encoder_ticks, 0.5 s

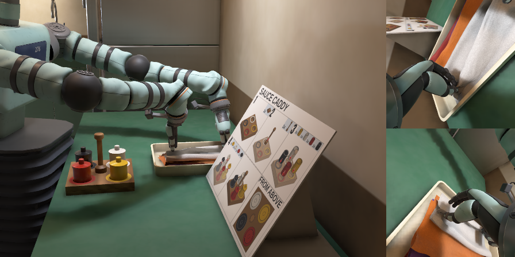R joints 83 29 -75 69 125 -68 -34, 530 23 48, 2 -7 -100, -17 98 -7, 27, tips 12 36 103, 18 76 106, 3 76 105. L joints 77 22 -45 34 94 -71 -41, 690 114 31, 18 23 -96, -29 94 17, 0, tips 10 -30 105, 18 -38 99, 4 -38 97. Torso joints 220. Base. Camera 737 -1175 483, -11 95 -29, 99 12 1
2994,2380,1192,2830,3475,1275,1656,27,12,36,103,18,76,106,3,76,105,2923,2294,1533,2439,3120,1237,1576,0,10,-30,105,18,-38,99,4,-38,97,220,0,0,2048

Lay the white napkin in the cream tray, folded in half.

2995,2387,1195,2834,3481,1268,1656,28,24,41,101,19,85,103,3,81,106,2923,2294,1533,2439,3120,1237,1576,0,12,-37,103,17,-35,98,4,-36,96,220,0,0,2048
